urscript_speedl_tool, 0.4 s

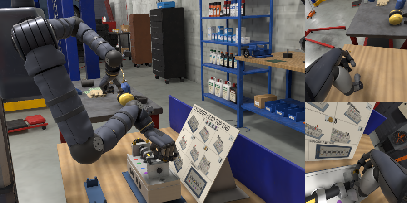R 18 526 1230, 0 100 1, 92 0 -40, 2, tips 18 34 106, 19 58 108, 7 44 63, -10 42 56, -22 42 51. L -189 359 1667, 30 92 25, 78 -8 -62, 12, tips 17 -28 106, 17 -66 108, 6 -44 74, -10 -40 66, -21 -39 59. Base. Camera 1452, -1 23 97, 100 5 0

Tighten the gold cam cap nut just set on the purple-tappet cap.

speedl(in_tool([-0.001, 0.000, 0.001, 0.01, -0.01, 0.12]), a=5) # right
rq_move(232) # right
set_thumb([0.000, -0.017, 0.006]) # right
set_index([-0.001, 0.021, 0.006]) # right
set_middle([0.000, 0.000, 0.000]) # right
set_ring([0.000, -0.002, 0.000]) # right
set_little([0.000, -0.002, 0.000]) # right
speedl(in_tool([0.000, 0.000, 0.000, 0.00, 0.00, 0.00]), a=5) # left
rq_move(224) # left
set_thumb([0.000, 0.000, 0.000]) # left
set_index([0.000, 0.000, 0.000]) # left
set_middle([0.000, 0.000, 0.000]) # left
set_ring([0.000, 0.000, 0.000]) # left
set_little([0.000, 0.000, 0.000]) # left
set_base([0.000, 0.000, 0.000])
